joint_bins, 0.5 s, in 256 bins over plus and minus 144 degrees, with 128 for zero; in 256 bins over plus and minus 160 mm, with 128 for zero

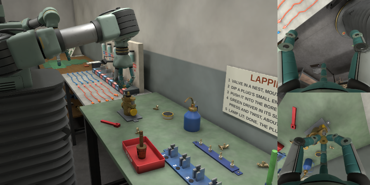R joints 102 4 -105 83 -104 93 -155, 496 45 139, 0 -1 -100, 91 40 -1, 18, tips 0 -17 146, 15 8 146, -14 8 146. L joints 85 94 -62 139 -121 133 -92, 248 409 221, 0 0 -100, 0 -100 0, 142, tips 0 82 147, 71 -41 147, -71 -41 147. Torso joints 252. Base. Camera 104 -958 468, 40 86 -32, 90 -43 -3

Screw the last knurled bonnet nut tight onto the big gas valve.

126 128 128 128 126 128 129 6 128 128 128 128 128 128 128 128 128 128 128 128 128 128 128 128 255 128 128 128 128 128 128 128 128 128 127 128 128 128
